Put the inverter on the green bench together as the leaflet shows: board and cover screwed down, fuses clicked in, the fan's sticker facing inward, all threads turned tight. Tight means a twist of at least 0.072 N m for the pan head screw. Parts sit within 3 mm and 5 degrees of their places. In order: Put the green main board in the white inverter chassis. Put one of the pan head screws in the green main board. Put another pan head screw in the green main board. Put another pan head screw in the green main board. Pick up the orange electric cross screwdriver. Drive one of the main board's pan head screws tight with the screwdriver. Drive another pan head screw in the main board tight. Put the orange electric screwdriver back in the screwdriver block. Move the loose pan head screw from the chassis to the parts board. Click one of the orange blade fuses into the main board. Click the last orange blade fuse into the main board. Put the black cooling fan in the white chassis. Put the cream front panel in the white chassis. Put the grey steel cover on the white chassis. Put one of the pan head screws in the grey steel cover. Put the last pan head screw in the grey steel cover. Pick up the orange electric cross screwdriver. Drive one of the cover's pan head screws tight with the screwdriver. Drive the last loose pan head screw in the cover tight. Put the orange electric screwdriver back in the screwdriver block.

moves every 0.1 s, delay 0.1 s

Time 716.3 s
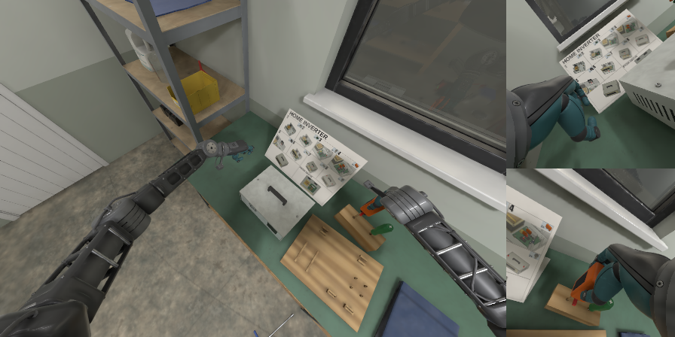C559 R615645305499600502585500553036t515521624i521571625m504572625r488569622e633600207 L493670374529594518420534451014t517474606i517432607m506457574r490460566e416615279 E511559

R500501500
hold
hold
R500508500e501499499
R500518500
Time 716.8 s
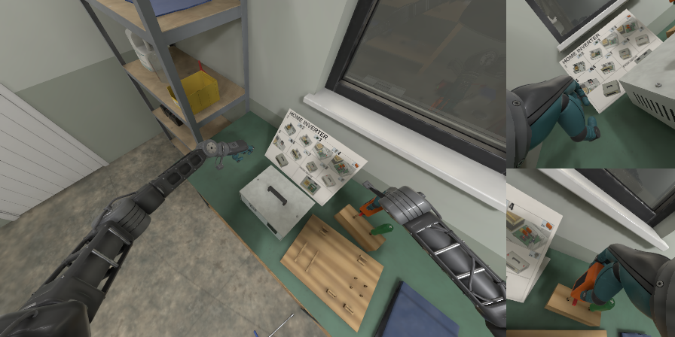C559 R615646305499600502585500553036t515521624i521571625m504572625r488569622e633601207 L493670374529594518420534451014t517474606i517432607m506457574r490460566e416615279 E511559

R500523500
R500521500
R500513500
hold
hold
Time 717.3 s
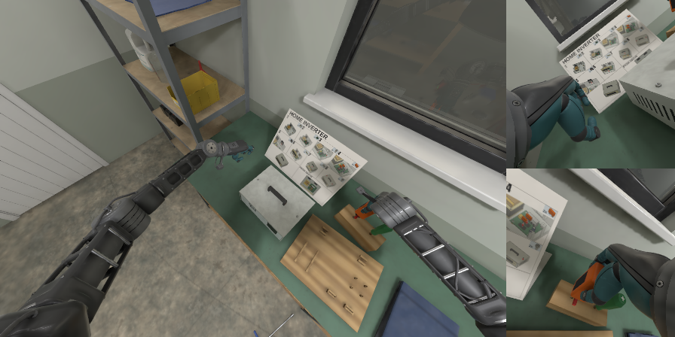C559 R615655305499600502585500553036t515521624i521571625m504572625r488569622e632603207 L493670374529594518420534451014t517474606i517432607m506457574r490460566e416615279 E511559

hold
R500500500
R500502500
R500505500
R499505500
R500505500
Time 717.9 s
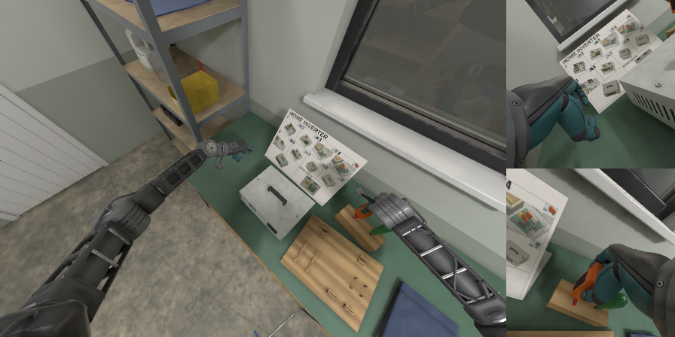C559 R615657305499600502585500553036t515521624i521571625m504572625r488569622e632603207 L493670374529594518420534451014t517474606i517432607m506457574r490460566e416615279 E511559

R500505500t504541483i498477492m500487495r502494499
R500505500
R500505500
R500504500
R499499500
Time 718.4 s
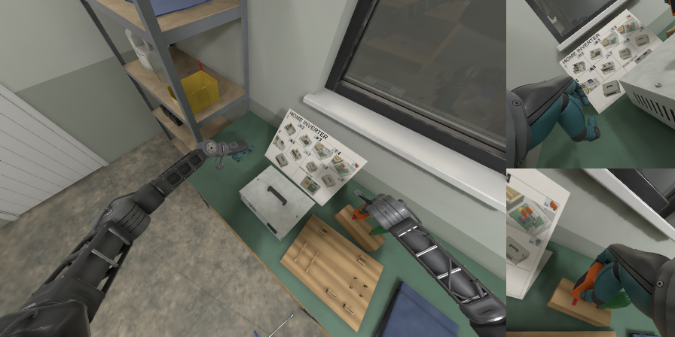C559 R615659305499600503585500553036t516521624i519571625m504572625r488569622e631604207 L493670374529594518420534451014t517474606i517432607m506457574r490460566e416615279 E511559

R499499499
hold
hold
hold
hold
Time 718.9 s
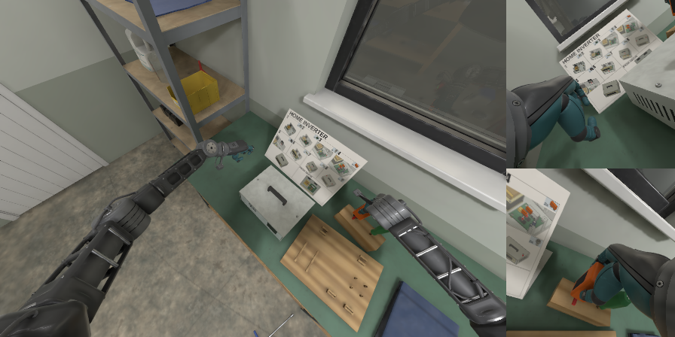C559 R615659305499600502585500553036t517521624i519571625m504572625r488568622e631604207 L493670374529594518420534451014t517474606i517432607m506457574r490460566e416615279 E511559

R500500500t500522494i500488497m500494498r501497499
Rt499500500i500499500m500499500r500499500
Rt500498500i500502500m500502500r500502500
Rt500496500i499504500m500504500r500505500
Rt500490499i500511500m500511500r501508500
Rt499486499i501514500m500514500r500516500
Rt499492500i502509500m500508500
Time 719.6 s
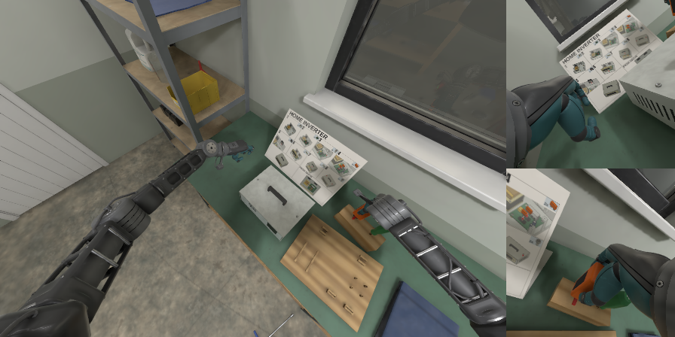C559 R615659305499600502585500553047t517515624i519577625m504577625r488573622e631604207 L493670374529594518420534451014t517474606i517432607m506457574r490460566e416615279 E511559

Rt499498500
Rr500502500
Rt499502500
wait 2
R500495500
R500489500
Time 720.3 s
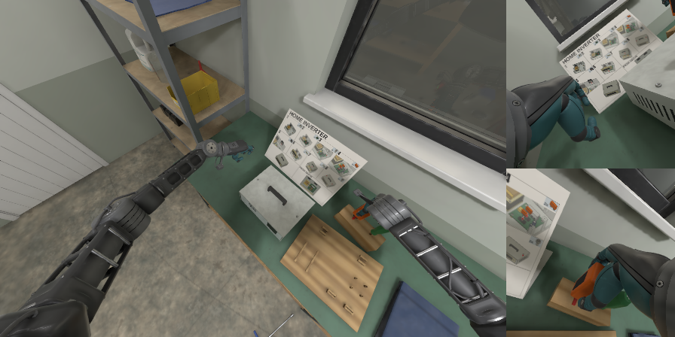C559 R615659305499600502585500553063t515508624i521586625m504585625r488586622e631604207 L493670374529594518420534451014t517474606i517432607m506457574r490460566e416615279 E511559

R500483500
R500479500
R500468500
R499459499
R496456495
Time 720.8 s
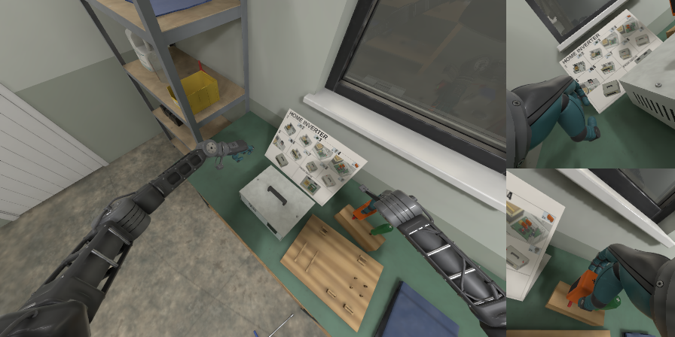C559 R615649305499600502585500553062t515508624i521586625m504585625r488586622e633601207 L493670374529594518420534451014t517474606i517432607m506457574r490460566e416615279 E511559

R491461488
R484467478
R479473471
R480480473e506486491
R485486479
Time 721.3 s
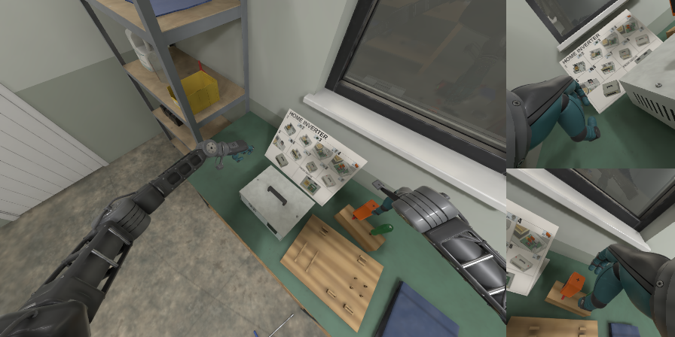C559 R609629296499600503585500553062t515508624i521586625m504585625r488586622e636595204 L493670374529594518420534451014t517474606i517432607m506457574r490460566e416615279 E511559

R492493489
R497499496
R499500500
hold
R500500500
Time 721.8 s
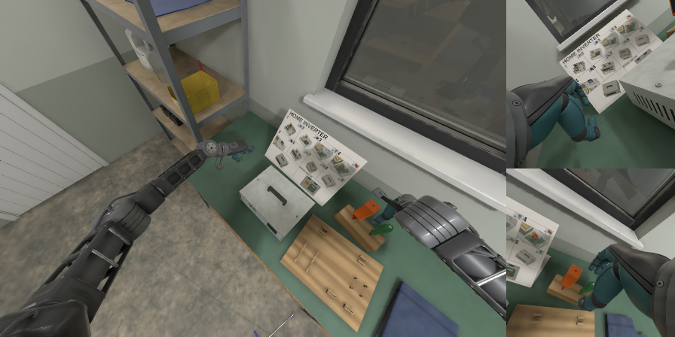C559 R605626291499600502585500553062t515508624i521586625m504585625r488586622e637592203 L493670374529594518420534451014t517474606i517432607m506457574r490460566e416615279 E511559

hold
hold
hold
hold
hold
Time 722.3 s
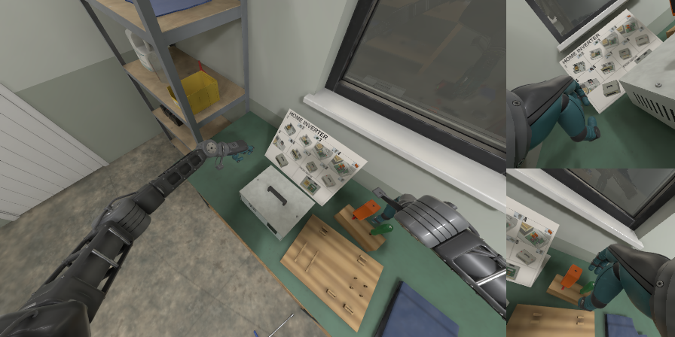C559 R605626291499600502585500553062t515508624i521586625m504585625r488586622e637592203 L493670374529594518420534451014t517474606i517432607m506457574r490460566e416615279 E511559

hold
hold
hold
hold
hold
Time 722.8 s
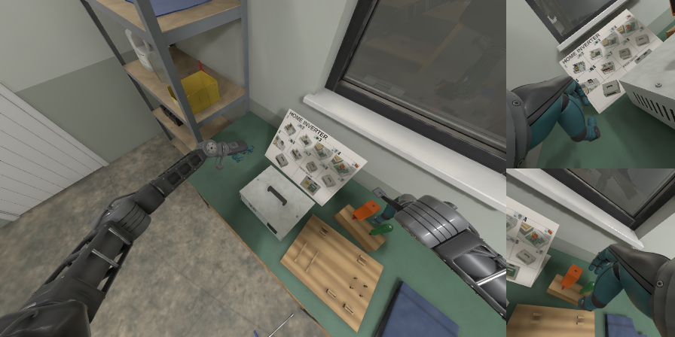C559 R605626291499600502585500553062t515508624i521586625m504585625r488586622e637592203 L493670374529594518420534451014t517474606i517432607m506457574r490460566e416615279 E511559

done
